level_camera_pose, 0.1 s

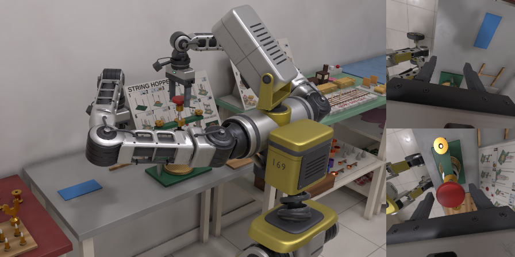R -32 559 1456, 0 100 0, -61 0 79, 76. L -226 623 1237, 0 100 0, -61 0 79, 59. Base. Camera 854, 1 42 91, 100 -3 0
R492640614500600500439500579076 L444656559500600500439500579059 B500500500

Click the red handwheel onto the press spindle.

R492635614500600500439500579076 L443656559500600500439500579059
